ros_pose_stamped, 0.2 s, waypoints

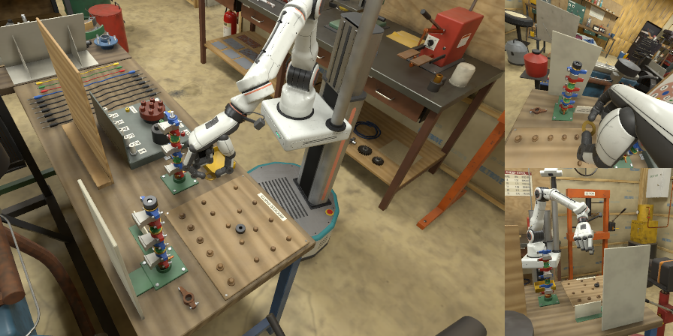R 581 445 256, 4 23 -97, 99 -14 0, 14, tips 24 41 155, 25 88 157, 9 64 90, -14 61 80, -31 59 73. Base. Camera 755 1105 983, -30 -64 -71, -93 35 8
pose: {position: {x: 0.5808, y: 0.4447, z: 0.2562}, orientation: {x: -0.750, y: -0.651, z: -0.089, w: 0.075}}
gripper: {position: 0.0140}
thumb: {thumb_x: 0.0244, thumb_y: 0.0410, thumb_z: 0.1549}
index: {index_x: 0.0250, index_y: 0.0884, index_z: 0.1566}
middle: {middle_x: 0.0089, middle_y: 0.0642, middle_z: 0.0896}
ring: {ring_x: -0.0143, ring_y: 0.0607, ring_z: 0.0799}
little: {little_x: -0.0308, little_y: 0.0590, little_z: 0.0726}
base: {forward: 0.0000, left: 0.0000, turn_left: 0.000}

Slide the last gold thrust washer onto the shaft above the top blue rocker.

pose: {position: {x: 0.5975, y: 0.3520, z: 0.3028}, orientation: {x: -0.751, y: -0.651, z: -0.084, w: 0.074}}
gripper: {position: 0.0000}
thumb: {thumb_x: 0.0253, thumb_y: 0.0480, thumb_z: 0.1519}
index: {index_x: 0.0260, index_y: 0.0824, index_z: 0.1544}
middle: {middle_x: 0.0089, middle_y: 0.0642, middle_z: 0.0895}
ring: {ring_x: -0.0145, ring_y: 0.0603, ring_z: 0.0801}
little: {little_x: -0.0307, little_y: 0.0591, little_z: 0.0732}
base: {forward: 0.0002, left: -0.0007, turn_left: 0.000}
